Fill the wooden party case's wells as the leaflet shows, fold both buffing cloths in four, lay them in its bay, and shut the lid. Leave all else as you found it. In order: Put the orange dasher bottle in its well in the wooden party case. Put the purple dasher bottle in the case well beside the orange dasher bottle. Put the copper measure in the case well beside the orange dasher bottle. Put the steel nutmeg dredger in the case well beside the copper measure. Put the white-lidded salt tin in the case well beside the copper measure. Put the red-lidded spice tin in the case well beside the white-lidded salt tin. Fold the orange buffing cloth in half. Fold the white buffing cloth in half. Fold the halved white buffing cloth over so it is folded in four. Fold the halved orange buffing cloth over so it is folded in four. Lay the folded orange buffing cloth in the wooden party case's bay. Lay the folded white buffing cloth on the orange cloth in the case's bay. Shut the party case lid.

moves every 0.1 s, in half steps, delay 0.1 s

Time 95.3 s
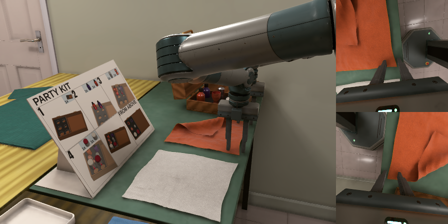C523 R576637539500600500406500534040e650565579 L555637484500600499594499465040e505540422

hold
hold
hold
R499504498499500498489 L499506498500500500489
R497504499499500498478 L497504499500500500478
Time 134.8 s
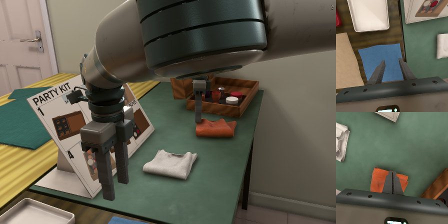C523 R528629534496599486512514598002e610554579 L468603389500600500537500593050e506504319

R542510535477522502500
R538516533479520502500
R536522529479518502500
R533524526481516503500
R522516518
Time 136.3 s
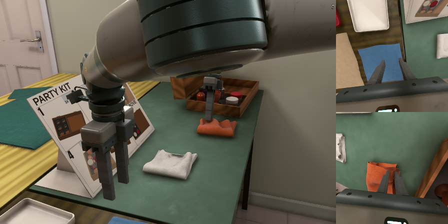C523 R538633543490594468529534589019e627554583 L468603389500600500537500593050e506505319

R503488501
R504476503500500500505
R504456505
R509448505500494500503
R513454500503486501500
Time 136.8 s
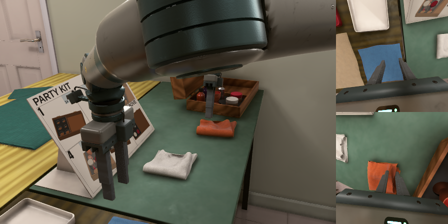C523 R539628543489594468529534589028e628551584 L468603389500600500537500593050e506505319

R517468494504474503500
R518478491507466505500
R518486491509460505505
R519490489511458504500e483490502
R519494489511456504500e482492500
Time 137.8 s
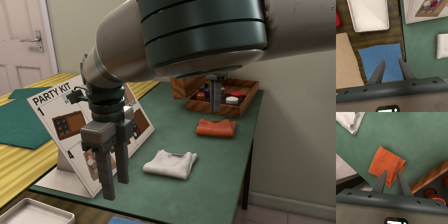C523 R545622540499597476478523595037e626547586 L468603389500600500537500593050e506505319

R520496486509456505505
R521496488511456504500
R520494486509456505500
R518494487509458505500
R518494487509458505505
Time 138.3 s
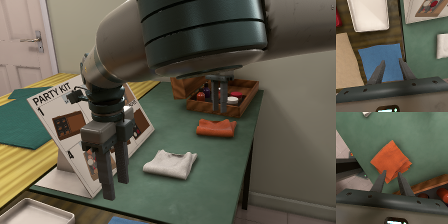C523 R549621537502598483448516584042e624546586 L468603389500600500537500593050e506505319

R518494487510456506500
R519494489510456506500
R519494489509456505500
R519496489511456504504
R518496487511456504500
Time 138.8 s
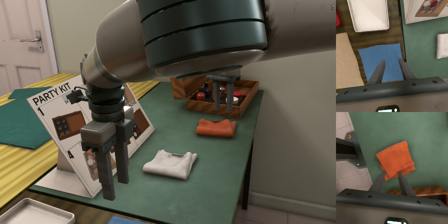C523 R553620534503600491422508562051e623546586 L468603389500600500537500593050e506505319

R518494487512458505503
R518494487509458505500
R516494488509460505500
R513496491506466504500
R510496493505476502500
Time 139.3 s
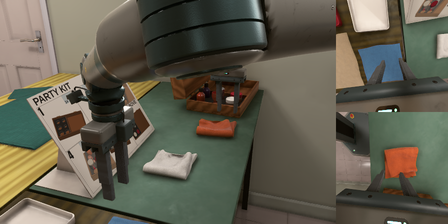C523 R556619532501600498408501538054e622545585 L468603389500600500537500593050e506505319

R507498496
hold
hold
hold
R503514512498490501486
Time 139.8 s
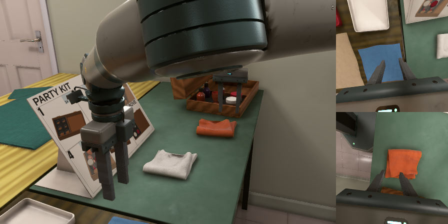C523 R557619531501600500405501531054e622545585 L468603389500600500537500593050e506505319

R502534523499482503476
R504558531500476500500e516506501
R505574529500480500500
R503570519500486500500
R502558508
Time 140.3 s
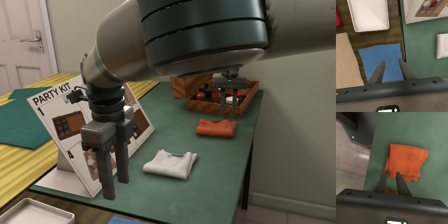C523 R557630536501600500402501519030e625547585 L468603389500600500537500593050e506504319

R501542502
R502530499501500502500
R503518501
hold
R502502499
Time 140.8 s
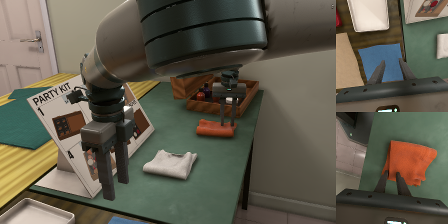C523 R557637536500600500402500518030e625550584 L468603389500600500537500593050e506504319

hold
hold
R502502499500500500490
R502502499500500500490
R504502498500500500490
R504502500499500498490
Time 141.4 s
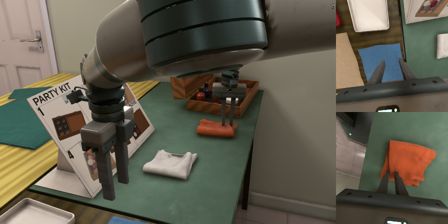C523 R557637536500600500402500518017e625550584 L468603389500600500537500593050e506504319

R504502500499500498492
R503502501499500498494
R502502499500500500495
hold
hold
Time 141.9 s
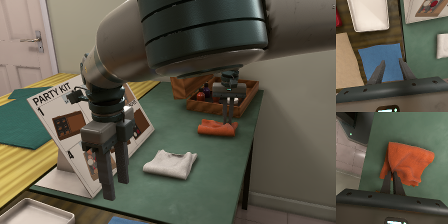C523 R557637536500600500402500517009e625550584 L468603389500600500537500593050e506504319

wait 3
R511490499
R517478498498502501500
R523478498498510501500
R526484498500520500500
R527496496500524500500
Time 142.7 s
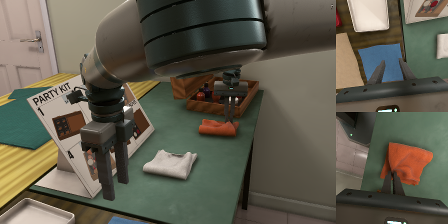C523 R559634536500600500402500520007e627549585 L467603389500600500537500593050e506504319

R524502499500524500500
R517504498499516498500
hold
hold
R502498499
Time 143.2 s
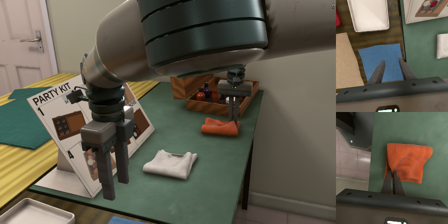C523 R563634536500600500405500532007e630549585 L468603389500600500537500593050e506504319

hold
hold
R502496499501500502513
R502494499
R502492499
R500492500
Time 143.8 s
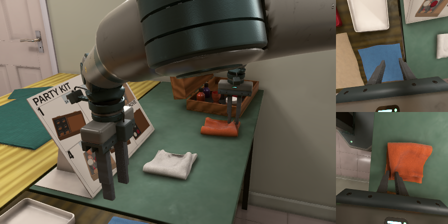C523 R563634536500600500405500533020e630549585 L468603389500600500537500593050e506504319

R500490500
R502486499500500500514
R503468492
R502450481500500500526
R499444461500498500500
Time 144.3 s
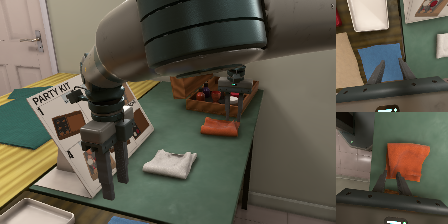C523 R563629535500600500405500533060e629547586 L468603389500600500537500593050e506504319

R497450448500496500500
R499468456
hold
hold
hold
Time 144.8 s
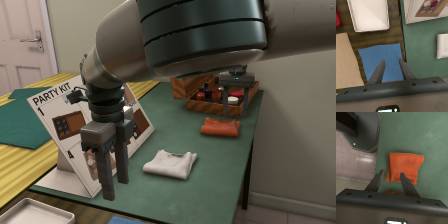C523 R562623528500600500405500531060e625547585 L467603389500600500537500593050e506504319

hold
R503520496502498504494
R503540492501498506489
R505556491502498508500
R503558492502498508500
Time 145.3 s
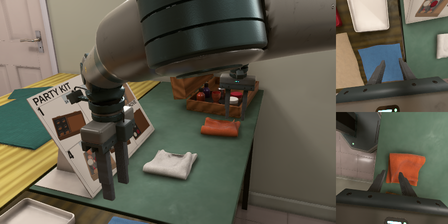C523 R562628527498600501405498530049e626550584 L468603389500600500537500593050e506504319

R503552496
R503544496e499516494
R502532499
R502522499
hold
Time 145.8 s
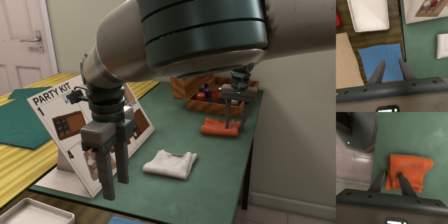C523 R562637527495600501405495529049e626554583 L468603389500600500537500593050e506505319

hold
hold
R498504501500500500486
R493504504500500500473
R490504503
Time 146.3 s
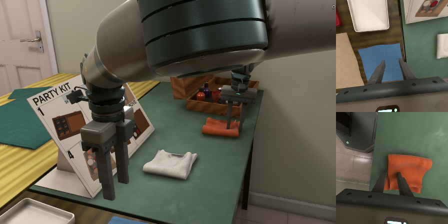C523 R562637527495600502405494529023e626554583 L468603389500600500537500593050e506505319

R488506503500500500490
R487506504500500500490
R487506506499500498492
R487506506499500498492
R487508506500500500495
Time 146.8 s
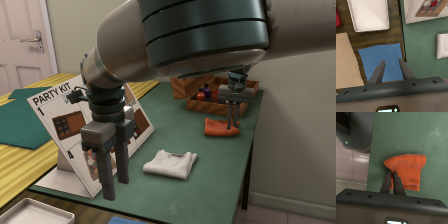C523 R559637527495600501405495529010e624554583 L468603388500600500537500593050e506505319

R491508504500500500495
R495508504500500500495
R499508503500500500495
hold
hold
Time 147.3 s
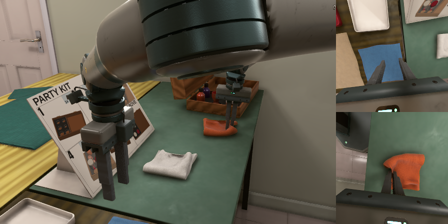C523 R557637528495600502404495529006e623554582 L468603388500600500537500593050e506505319

hold
R503504501
R503482501
R504452503
R503420505500506500500
R504392509500514500500
R506378513499526498500
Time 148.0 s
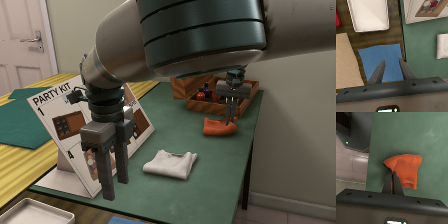C523 R557629528495600502405494531004e623549584 L467603389500600500537500593050e506505319

R506372517499534498490
R506370522499542498500
R505370524497544499500
R507372528497546499500e504438518
R509376531497546499500e503436514
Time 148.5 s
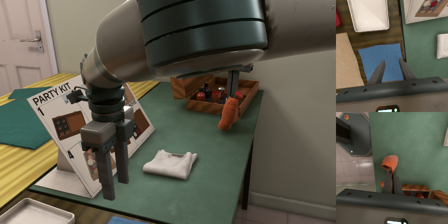C523 R558602532495600502416495555004e625537588 L468603389500600500537500593050e506505319

R510386538499544498500e510440515
R512400548499544498500e520446514
R514418565502544499500
R518436578502546499500
R519452593504546500500
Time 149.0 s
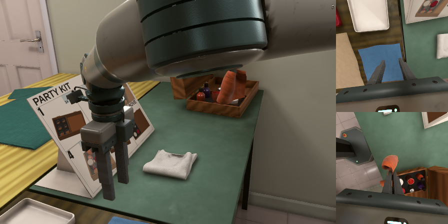C523 R560581542497600503438496579004e630526592 L468603389500600500537500593050e506505319

R523470607504546500500
R525482619507546501500
R526492625507544501500
R526496630507544501500
R527498632506544499500
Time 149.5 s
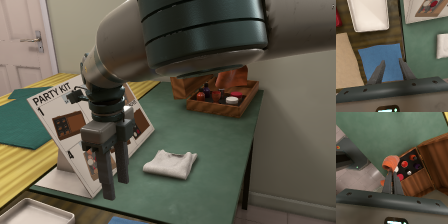C523 R565575566498600506467493594004e645521593 L468603389500600500537500593050e506505319

R527498632508546498500
R528498629509546500500
R528498629509546500500
R528498629507544501500
R528498631507544501500
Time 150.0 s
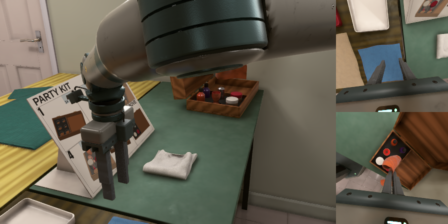C523 R570575593502599511499489599004e654519593 L468603389500600500537500593050e506505319

R526498630507544501500e504494500
R528498629509546500500e498492501
R528500629509544500500
R529510624511542499500
R530524617513536498500
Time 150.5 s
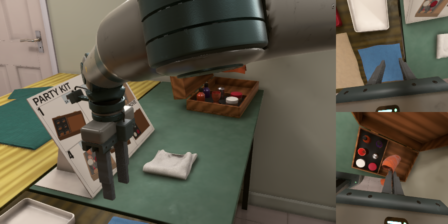C523 R575576621506599514531485594004e654518593 L468603389500600500537500593050e506505319

R535542608518526496500
R538556600522512491500
R536560583524504490500
R529554564522500491500
R518536538
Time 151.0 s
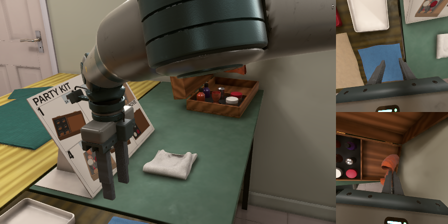C523 R583585642513596524543472586004e653521593 L468603389500600500537500593050e506505319

hold
hold
hold
hold
R501498497
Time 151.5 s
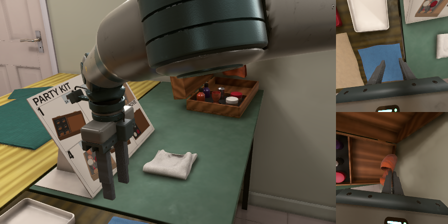C523 R584589646514595529542468585004e653521593 L468603389500600500537500593050e506505319

hold
R499498494
hold
hold
hold
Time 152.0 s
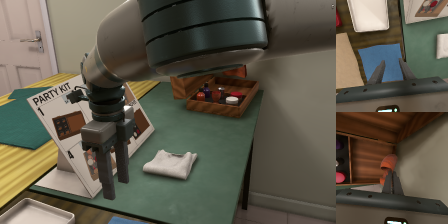C523 R584589645514595529542468585004e653522593 L468603389500600500537500593050e506505319

hold
R501524497505500497500
R500552496511500495500
R497578488516500492500
R492584479516500492500
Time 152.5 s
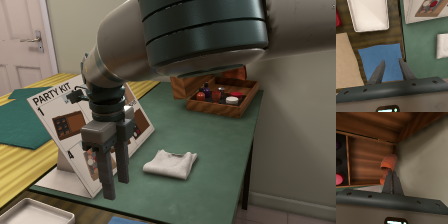C523 R584596645517593533541463583004e652524592 L468603389500600500537500593050e506505319

R482580460514500493500
R473572440511500495500e467530496
R466568425
R463568420502500499500
R466572425496500502500
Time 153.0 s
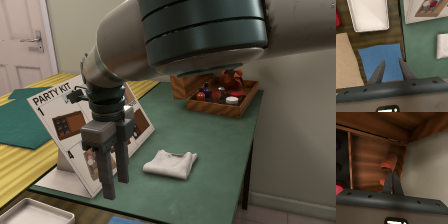C523 R578612634520589540540455580004e646531592 L468603389500600500537500593050e506504319

R471576436493500504500
R479572452491500504500
R484568463487500506500
R489562474487500506500
R492556479488500508500
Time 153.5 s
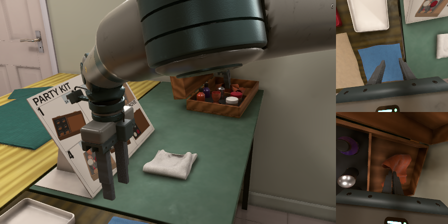C523 R573628624518592534541462583004e642538590 L468603389500600500537500593050e506504319

R496540487492500506500
hold
hold
hold
hold
hold
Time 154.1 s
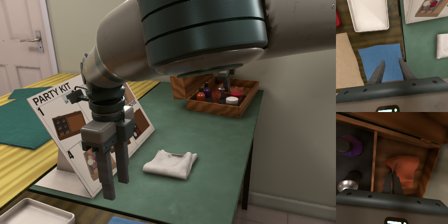C523 R572633622515594531542466584004e642540590 L468603389500600500537500593050e506504319

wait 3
R502496499500500500516
R502494499
R502492499
R501490497
R501490497
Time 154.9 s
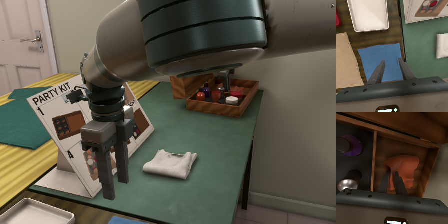C523 R573632622515594531542466584020e642539590 L468603389500600500537500593050e506504319

R500484496500500500503
R499466494
R496444491500500500503
R494424487
R495418485498500501500
